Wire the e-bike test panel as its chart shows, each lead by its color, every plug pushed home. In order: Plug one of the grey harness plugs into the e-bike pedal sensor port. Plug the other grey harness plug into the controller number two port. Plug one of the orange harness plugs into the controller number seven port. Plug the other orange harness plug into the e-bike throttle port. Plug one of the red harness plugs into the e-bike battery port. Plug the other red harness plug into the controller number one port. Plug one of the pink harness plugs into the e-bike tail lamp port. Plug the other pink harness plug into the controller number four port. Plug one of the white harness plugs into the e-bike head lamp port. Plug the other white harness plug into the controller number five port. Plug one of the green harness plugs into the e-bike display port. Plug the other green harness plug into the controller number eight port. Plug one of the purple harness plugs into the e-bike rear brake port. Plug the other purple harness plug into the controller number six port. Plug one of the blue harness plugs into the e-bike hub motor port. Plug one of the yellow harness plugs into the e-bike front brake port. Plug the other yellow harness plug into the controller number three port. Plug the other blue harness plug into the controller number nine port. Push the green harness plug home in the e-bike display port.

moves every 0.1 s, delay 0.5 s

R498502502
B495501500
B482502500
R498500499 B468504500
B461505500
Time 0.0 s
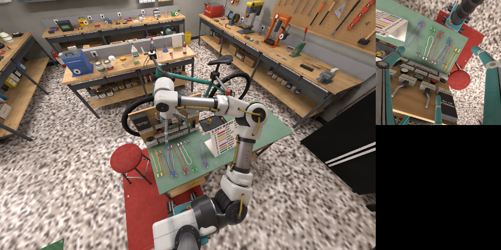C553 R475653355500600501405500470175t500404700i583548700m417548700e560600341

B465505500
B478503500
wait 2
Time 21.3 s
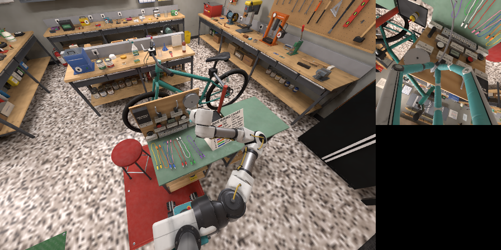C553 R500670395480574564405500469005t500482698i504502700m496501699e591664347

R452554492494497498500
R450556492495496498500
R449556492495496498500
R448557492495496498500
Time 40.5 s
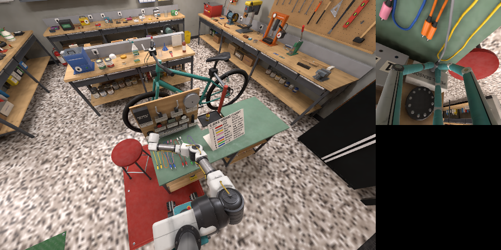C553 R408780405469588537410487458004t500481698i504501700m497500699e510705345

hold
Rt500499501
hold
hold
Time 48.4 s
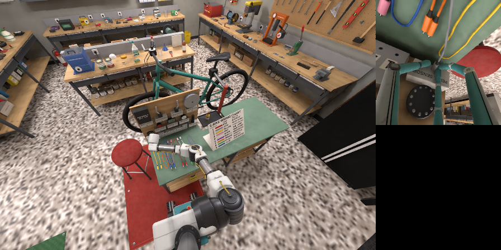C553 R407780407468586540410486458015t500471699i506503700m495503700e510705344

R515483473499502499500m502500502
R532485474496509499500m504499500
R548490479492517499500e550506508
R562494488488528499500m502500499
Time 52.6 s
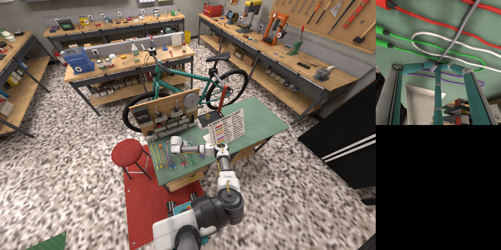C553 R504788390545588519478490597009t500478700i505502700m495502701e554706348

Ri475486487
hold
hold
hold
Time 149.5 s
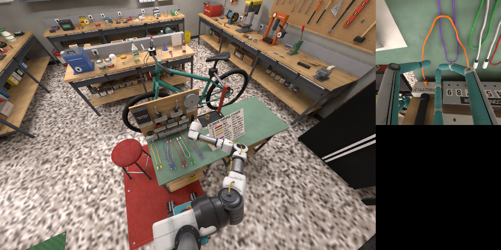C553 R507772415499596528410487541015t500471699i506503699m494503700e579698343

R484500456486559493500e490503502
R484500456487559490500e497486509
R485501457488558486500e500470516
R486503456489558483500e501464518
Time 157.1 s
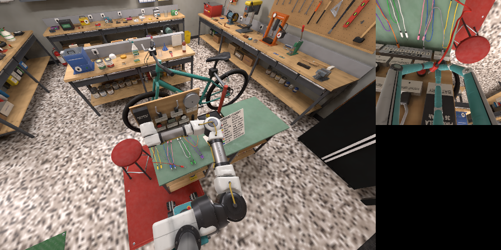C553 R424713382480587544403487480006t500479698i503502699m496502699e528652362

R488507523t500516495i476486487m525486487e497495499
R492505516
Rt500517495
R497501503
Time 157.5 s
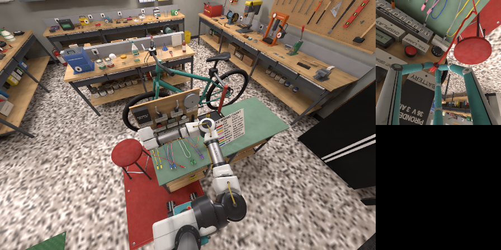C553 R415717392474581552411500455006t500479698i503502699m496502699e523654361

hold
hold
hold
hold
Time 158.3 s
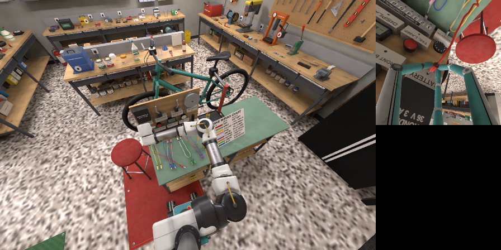C553 R412717397473581552411500455006t500479698i503502699m496502700e521653360

R495502505498501498500t500520494i472484485m528484485
R494502508495501497500i471483484m529484484
R493502510e495488499
R493502509
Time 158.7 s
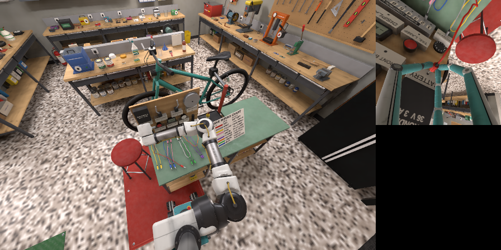C553 R412717397473581552411500455006t500479698i503502699m496502700e521653360

R494502509499500499500
R494503509
R494502512
R493502513
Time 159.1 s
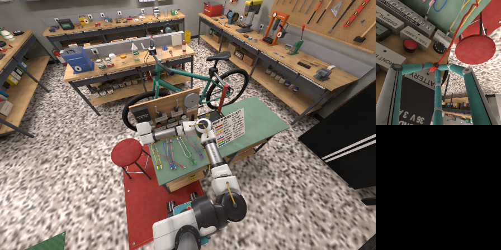C553 R411718399475583550410500456006t500479698i503502699m496502699e518653360

R493502513
R493501514t500522492i469482482m531483482
R493502516t500526491i466480479m534481479
R493503515t500529489i462478476m538479476
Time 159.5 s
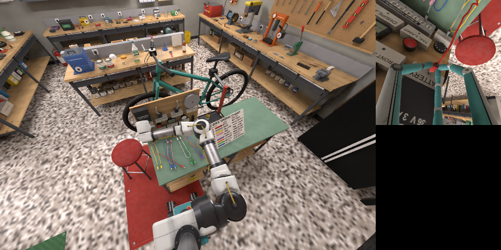C553 R410720402476584549410500456006t500479698i503502699m496501699e516654359

R493503517t500530489i460477474m539478475
R492503518
R493503515
hold
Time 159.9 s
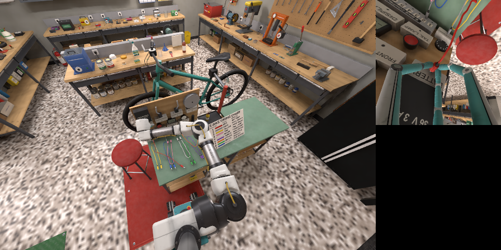C553 R408720405476584549410500456006t500479698i504502699m497501699e514655359

R496503506
R497503504
hold
R497502504
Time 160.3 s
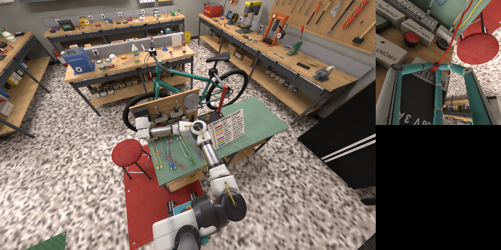C553 R407720408476584549410500456005t500480697i505502700m499502699e511655359

Rm538477475
hold
hold
Rm538477474
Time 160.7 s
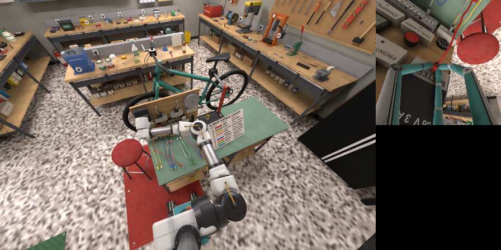C553 R407720408476584549410500456005t500480697i505502700m498502699e512655359

Rt500510496i477488488m519488490
Rt500491500i501501500m494503504
Rt500488500m493505505
Rt500487501m492506505
Rt500499500m490506503
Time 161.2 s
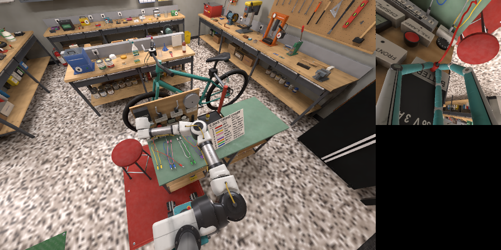C553 R407720408476584549410500456006t500479697i505502700m498501699e512655359

Rt500507500m489504501
Rt500508500m489502499
Rm490500498
Rt500502500m489500499
R496502504m488500502
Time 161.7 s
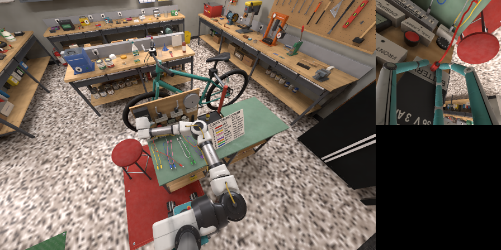C553 R407720408476584549410500455019t500467698i507504700m496504702e512655359

Rm488500504
Rm492498504
Rm494497503
Rm494497503
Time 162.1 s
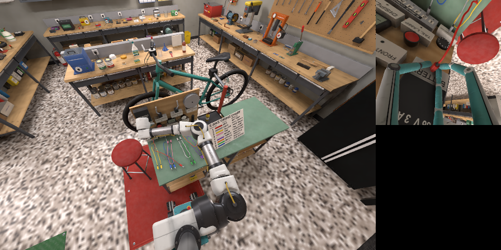C553 R407720408476583549411500455012t500475698i507503700m496502699e513655359

Rm493498504
R498501503m493499503
R499497500m493501501
R501491493m493501499
R506484482m493503499
R514486472498503500500m496504498e525480505
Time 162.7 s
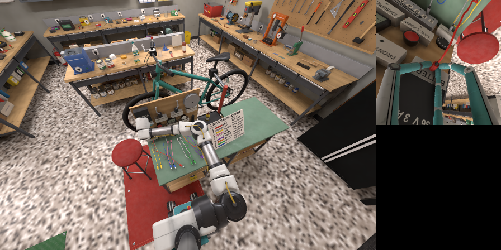C553 R407720408475583549411500455012t500475698i507503700m496502702e513655359

R524497466494510502500t500498501m503501498e530486506
R533513465489518503500t500497501m505499499e530495506
R541527467486526504500e530506506
R546536469483533504500t500498501e529510505
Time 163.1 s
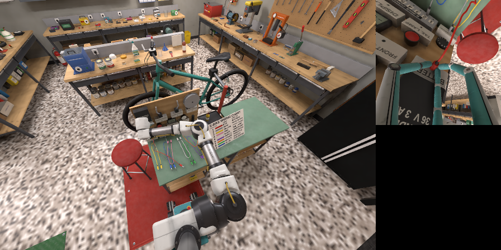C553 R409716403476584549410500456016t500475698i506503700m489504701e515653359

R547541469482540503500m501499500
R547542470481546502500
R545541471481551501500
R544542472483555499500
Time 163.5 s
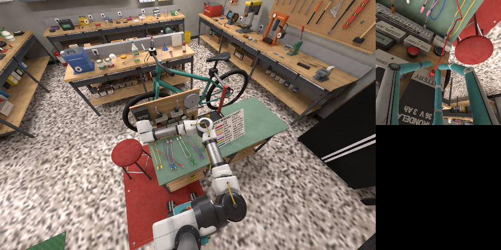C553 R419718392481587545404493472015t500473699i506503700m493504700e523652361

R544542472486557496500
R543542472489558493500e510519499
R544542472492558490500e510519498
R543542473495558488500e509518498
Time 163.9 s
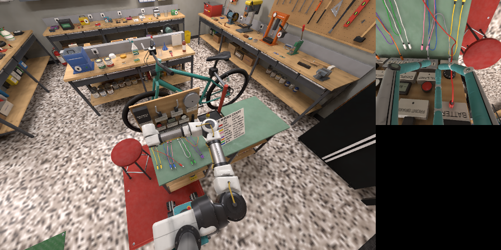C553 R437730381497595531404489524015t500471699i506503700m494503700e529658362

R541545474498557485500e506518498
R537547477500555483500e501509499
R532548480503551482500e497511498
R527548482505547481500e495516496
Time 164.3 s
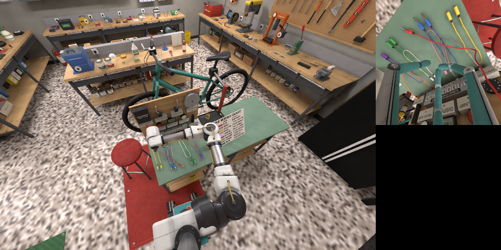C553 R454745370517598512440501580015t500471699i506503700m494503700e531668361

R523548484506542481500
R519543488507536482500
R514534492506527485500
R508523496505518490500
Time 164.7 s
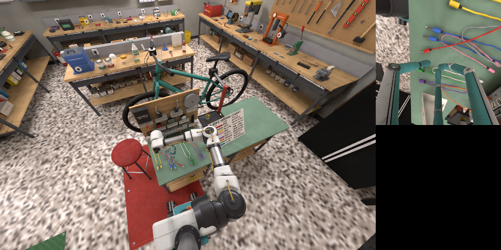C553 R469760360537593493502506600015t500471699i506503700m494503700e530674360

R503513498
R500506500501504498500
R499504501500501499500
hold
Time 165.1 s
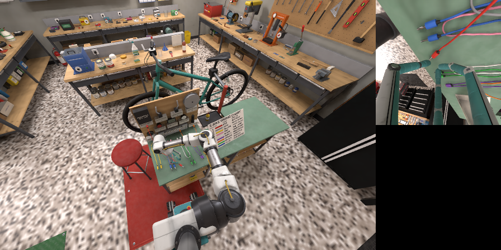C553 R478775354550585480545494589015t500471699i506503700m494503700e525683357

hold
R499507501
R500513499
R501520498
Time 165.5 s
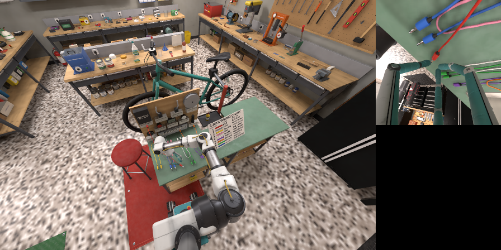C553 R480777353552583478553490585015t500471699i506503700m494503700e524685357

R501522498
R500521500501500501500
R499519500
R498516501
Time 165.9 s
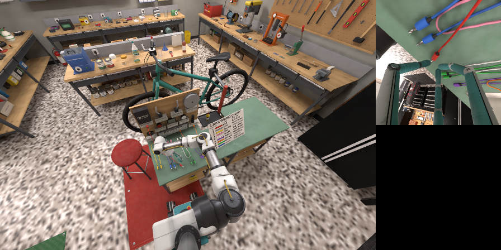C553 R480779353552583478552490585015t500471699i506503700m494503700e524686356

R498514502500500500500
hold
R498506501
hold
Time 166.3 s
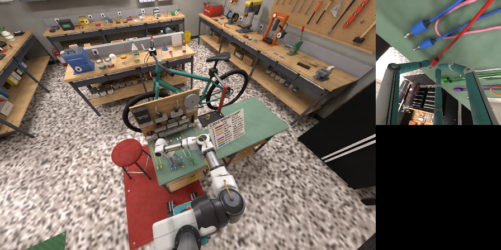C553 R481786352551583478552490585015t500471699i506503700m494503700e524690355

Rt500499501
Rt500498501
Rt500497501
Rt500505500i496498500m504498500
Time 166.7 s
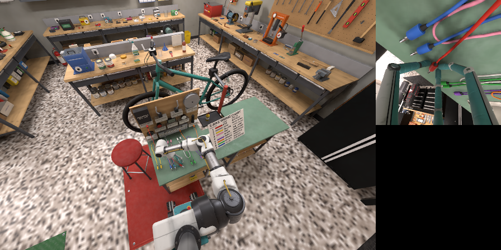C553 R481788352551583478552490585015t500472699i506503700m494503700e523692355

hold
Rt500506500
Rt500501500i497499499m504499499
Rt500511497i485492493m516492493
Rt500521493i473485485m528485485
Rt500523492i469483483m531483482
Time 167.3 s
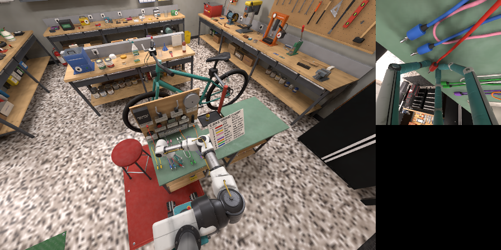C553 R480788352551583478552490585011t500475700i505502700m495502701e524692355

Rt500518494i474486486m525486486
hold
hold
R498501502
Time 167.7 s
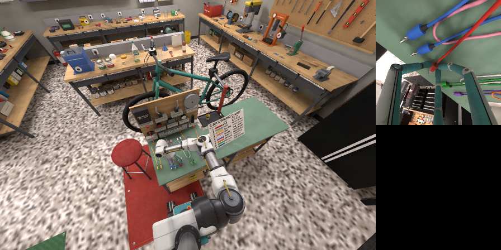C553 R481788352551583478552490585007t500478699i504501700m496501700e524692355

R498499502
R498492502e510487507
R498484502
R497476503499497501500
R496471504498493503500
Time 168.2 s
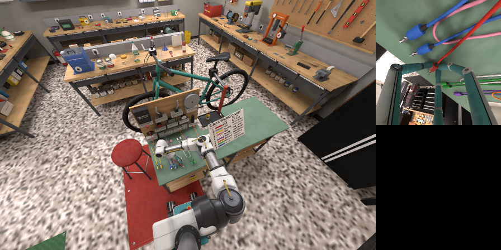C553 R481788352551583478552490585007t500479698i504502700m497501700e524692355

R494468506496481509500
R492467509494468515500
R491466511493455518500
R490466512494449519500t500519494i473485485m527485485e538467510
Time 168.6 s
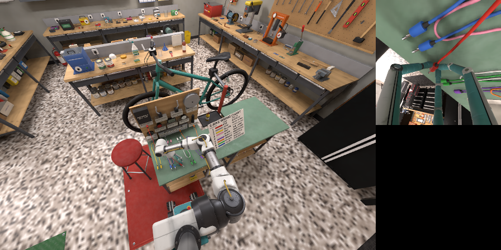C553 R481783352551583479552490585007t500479698i504502700m497501700e525688356

R488467514496445517500e535466508
R486470515498443514500t500521493i470483483m530483483e532468506
R484476515500442511500t500524491i467482480m533482480e527472504
R481481516503442508500t500525491i465481479m534481479
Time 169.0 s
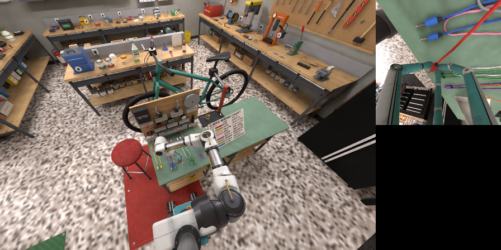C553 R478770356542591492515502599007t500479698i504502700m497501700e532680359

R478487518506442505500
R475492519509442502500
R473499520511442498500e506485501
R471503521514443496500e502485501
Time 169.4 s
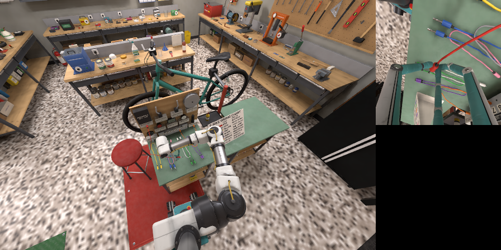C553 R472760362524596513450501586006t500479698i504502700m497502700e541671362

R467507524516444493500e494487501
R463511527518447491500e490489501
R458519533517456491500e479497500
R455528539514467492500e473505499
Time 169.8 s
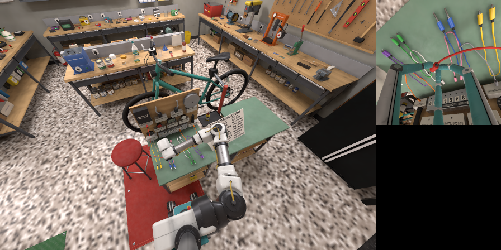C553 R463757370506594533406494535006t500480698i504502700m497502700e544666362

R458540542510478494500e470517497
R464548542508485495500e474522496
R472545538506489497500
R478538534504493498500e489524495
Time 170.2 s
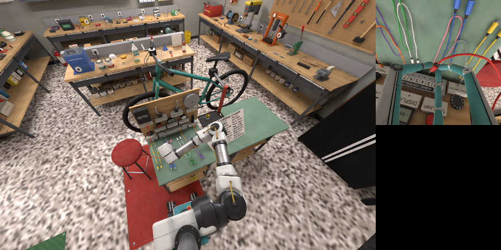C553 R451760379491587549402501481006t500480698i504502700m497502700e538663362

R482526532502496499500e497525495
R485519531501498500500
R487513528
R490509523t500521493i469482482m531482482
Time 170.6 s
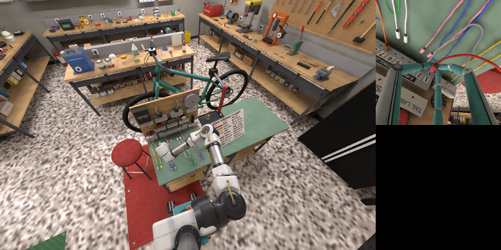C553 R439772392485582555409511460006t500480698i504502700m497502700e527670360

R492506515t500516496i475486487m525486487
Rt500516495
hold
hold
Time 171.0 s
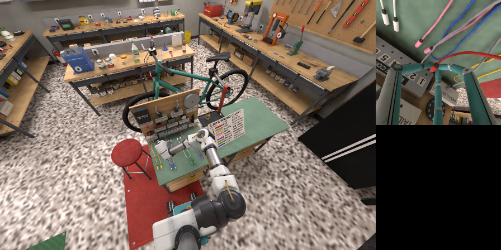C553 R433779403484581556410512457006t500480698i504502700m497502700e523679358

hold
hold
hold
hold
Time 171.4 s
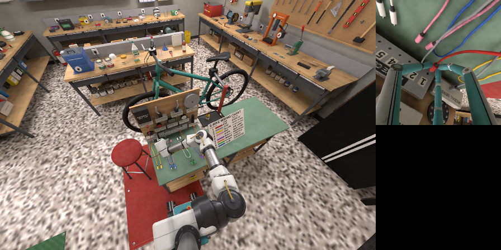C553 R432780406484581556410512457006t500479698i504502700m497502700e521680358

R498502502
R497503505t500520494i471484484m529484484
R496503508t500521493m529483483
R495503509i470483483
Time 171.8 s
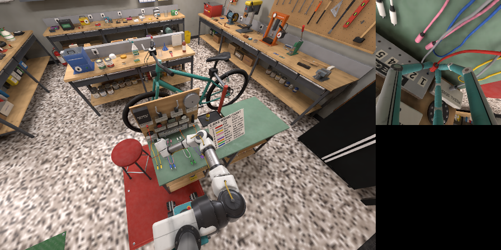C553 R432780406483581556410512457007t500479698i504502700m497502700e522680358

R495503509
R495503509
R495503510
R494503512
R494502513
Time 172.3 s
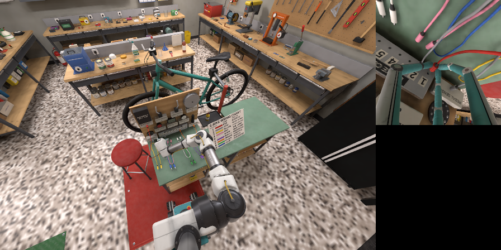C553 R431780408483581556410512457006t500479698i504502700m497502700e521680357

R494502514
R494501515t500524492i466481480m533481480
R494503515t500527490i463479477m536479477
R494502515t500530489i459477474m539477474
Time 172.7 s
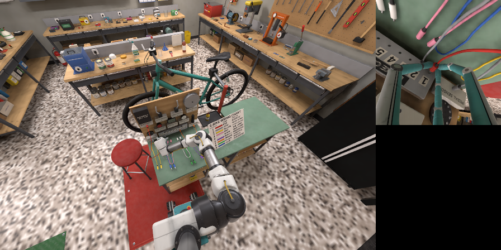C553 R430780410483581556410512457006t500479698i504502700m497502700e519681357

R493502517e501491502
R493501519t500529489
R494502515
R496502510
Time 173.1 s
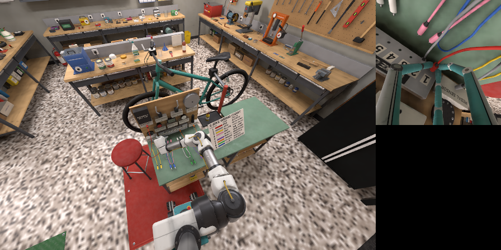C553 R429781414484581556410512457006t500479698i505502700m498502699e517681357

R497502507
R498502504
hold
hold
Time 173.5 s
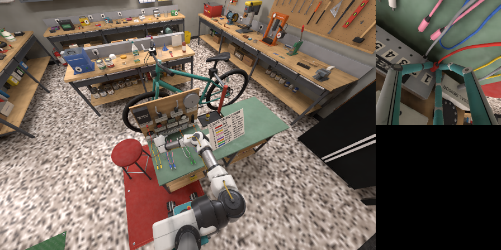C553 R428781417484581556410512457005t500480697i505502700m498502699e514681356

hold
Rt500496500i490495495m508495496
Rt500490500i501501500m496501501
R498502505500500499500t500488500
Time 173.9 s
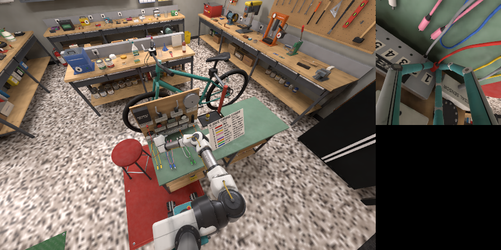C553 R428781417484581556410512457005t500480697i505502700m498502699e515681356

Rt500492500
Rt500501500i499500499
Rt500507502i498500499m500500499
Rt500508502i498499498m501500498
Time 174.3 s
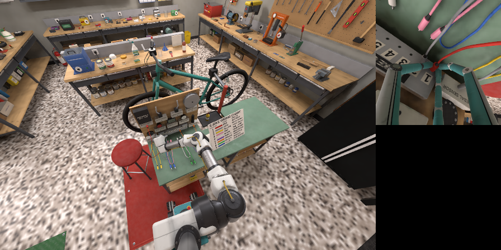C553 R428781417484581556410512457013t500472697i506503700m495503700e515681356

Rt500504500i497498498m501499498
Rt500500499i497497498
Rt500498499i497496499m502498500
Rm501499501
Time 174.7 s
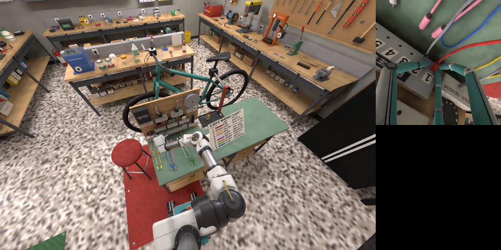C553 R428781417484581556410512457015t500472698i506504700m494504700e515681356

Ri498495500
hold
Ri498495500m502499500
R499500500
R500495496i498496498
R504488487m501500499
R509482476i500498498
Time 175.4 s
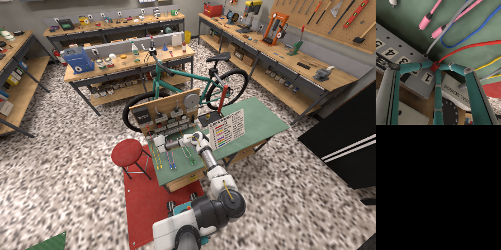C553 R428781417484581556410512457013t500474698i506503700m494503700e515681356

R515481463i500499498
R520482452499501500500t500499501i500502500e536476511
R523483444499501501500t500498501e536477510
R526485439499501501500t500498501i500502501
R529486436499502501500
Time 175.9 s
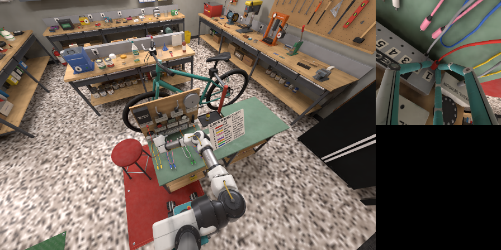C553 R430777413484581556410512457012t500474698i505501699m494503700e519678357

R532486436498502500500t500499500
R539488452497503501500t500499500e538492502
R550493478496505502500e553489501
R547502509495508504500e555493498
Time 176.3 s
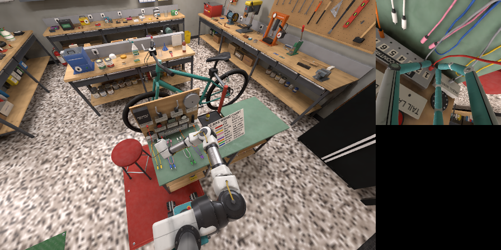C553 R437769395483581556410511458014t500473699i506503699m494503699e529672361

R530511534493511506500e542498497
R506518550492512507500e519502498
R488523556492513507500i499500500e501507499
R479524557493512507500e489508500
